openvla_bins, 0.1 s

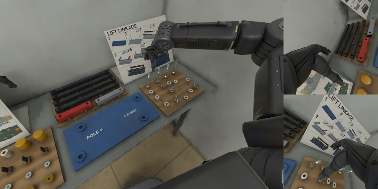R 41 -151 611, 0 65 76, -30 -73 62, 81, tips 13 -11 103, 20 89 104, 5 90 105, -9 33 55, -18 33 50. L -463 5 410, 0 65 76, 1 76 -65, 81, tips 13 11 103, 20 -89 104, 5 -89 105, -8 -34 55, -18 -33 50. Base. Head -20 50. Camera 541, 0 -64 -76

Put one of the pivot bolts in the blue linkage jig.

128 128 128 128 128 128 255 128 128 128 128 128 128 128 128 128 128 128 128 128 128 128 128 128 128 128 128 128 255 128 128 128 128 128 128 128 128 128 128 128 128 128 128 128 128 128 128 128 128
